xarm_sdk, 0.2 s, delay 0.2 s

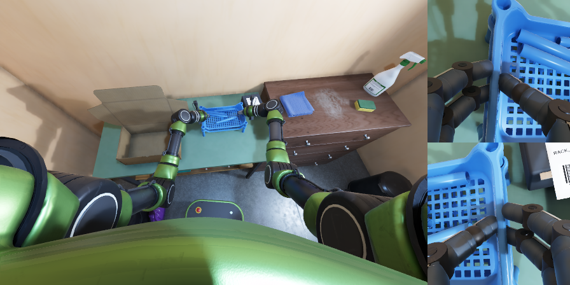R 694 -137 863, 50 21 -84, 18 -97 -14, 0, tips 0 -8 144, 12 11 146, -12 4 145. L 648 115 862, 54 -3 -84, 18 -97 15, 0, tips 0 6 144, 12 -13 146, -12 -5 145. Base. Camera 96 4 1661, 43 3 -90, 7 -100 0
right.set_servo_cartesian([694.5, -137.2, 862.9, -170.8, -31.5, 5.8])
right.set_gripper_position(0)
right.move_thumb(0.0, -7.7, 144.2)
right.move_index(11.5, 11.0, 146.1)
right.move_middle(-11.5, 4.2, 145.3)
left.set_servo_cartesian([647.5, 114.8, 861.8, 170.2, -31.6, 15.5])
left.set_gripper_position(0)
left.move_thumb(0.0, 6.3, 144.2)
left.move_index(11.5, -13.0, 146.2)
left.move_middle(-11.5, -5.4, 145.3)
base.move(0.0, 0.0, 0.0)

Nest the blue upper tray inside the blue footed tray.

right.set_servo_cartesian([692.5, -136.3, 860.5, -170.8, -31.5, 5.9])
right.move_thumb(0.0, 12.6, 132.4)
right.move_index(11.5, -9.4, 136.5)
right.move_middle(-11.5, -7.8, 140.3)
left.set_servo_cartesian([646.6, 116.7, 860.6, 170.2, -31.6, 15.4])
left.move_thumb(0.0, -13.3, 133.4)
left.move_index(11.5, 3.9, 139.0)
left.move_middle(-11.5, 9.3, 137.6)
base.move(0.1, 0.0, 0.0)
